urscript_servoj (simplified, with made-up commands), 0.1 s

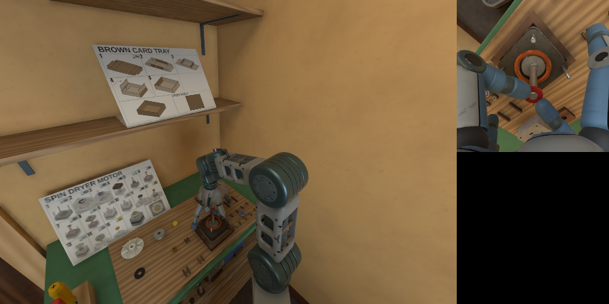R joints 31 -49 0 118 1 62 -3, 494 9 147, 0 -1 -100, 94 35 0, 15, tips 0 -17 128, 97 0 156, 0 18 127, -98 0 156. Torso joints 584. Base. Camera 24 129 732, 80 -33 -50, -38 -93 0
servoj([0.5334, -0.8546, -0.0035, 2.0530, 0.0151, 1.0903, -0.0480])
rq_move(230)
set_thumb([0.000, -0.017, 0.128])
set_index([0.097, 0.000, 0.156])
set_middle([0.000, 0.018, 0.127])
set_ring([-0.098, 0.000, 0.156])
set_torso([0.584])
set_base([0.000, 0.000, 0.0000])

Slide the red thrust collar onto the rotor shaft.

servoj([0.5337, -0.8547, -0.0007, 2.0575, 0.0147, 1.0825, -0.0476])
rq_move(254)
set_thumb([0.000, -0.012, 0.123])
set_middle([0.000, 0.010, 0.120])
set_ring([-0.098, 0.000, 0.155])
set_base([0.000, 0.000, 0.0003])
